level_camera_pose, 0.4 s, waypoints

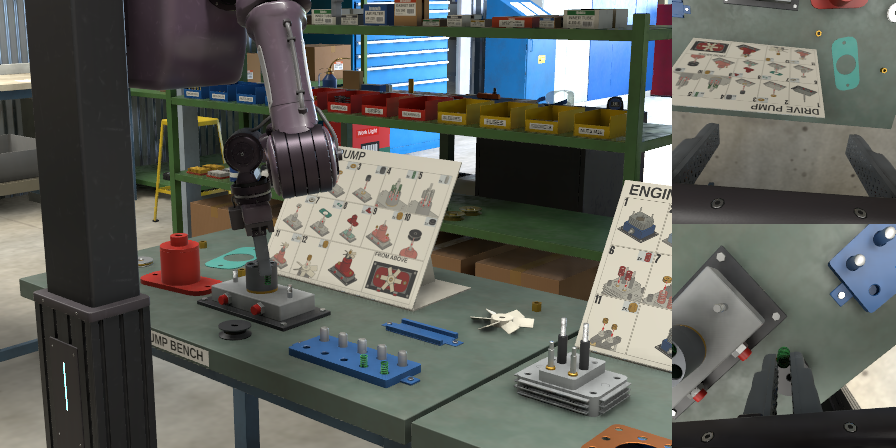R -129 454 1592, 13 99 2, 17 0 -99, 10. L -44 24 1961, 0 100 0, -74 0 68, 110. Base. Camera 574, 0 23 97, 100 1 0
R468614648513599502517500401010 L489506740500600500426500568110 B500500500

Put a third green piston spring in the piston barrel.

R458611669514599499496500400000 L489506741500600500426500568110
